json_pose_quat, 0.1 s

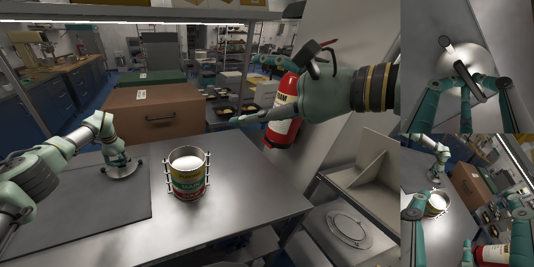R 398 -200 450, 82 44 -36, 55 -79 27, 142, tips 0 -82 147, 71 41 147, -71 41 147. L 707 247 61, 16 2 -99, 98 13 16, 11, tips 0 19 146, 7 -8 142, -7 -8 142. Base. Camera 114 -18 570, 82 -16 -55, -19 -98 0
{"right": {"position": [0.398, -0.200, 0.450], "rotation": [0.059, -0.762, -0.316, -0.562], "gripper": 0.142, "thumb": [0.000, -0.082, 0.147], "index": [0.071, 0.041, 0.147], "middle": [-0.071, 0.041, 0.147]}, "left": {"position": [0.707, 0.247, 0.061], "rotation": [0.051, 0.656, 0.751, 0.060], "gripper": 0.011, "thumb": [0.000, 0.019, 0.146], "index": [0.007, -0.008, 0.142], "middle": [-0.007, -0.008, 0.142]}, "base": [0.000, 0.000, 0.000]}

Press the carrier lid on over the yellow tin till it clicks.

{"right": {"rotation": [0.058, -0.762, -0.316, -0.562]}, "left": {"position": [0.699, 0.233, 0.113], "rotation": [0.051, 0.656, 0.751, 0.061], "gripper": 0.000, "thumb": [0.000, 0.007, 0.141], "index": [0.002, -0.001, 0.138], "middle": [-0.002, -0.001, 0.138]}}
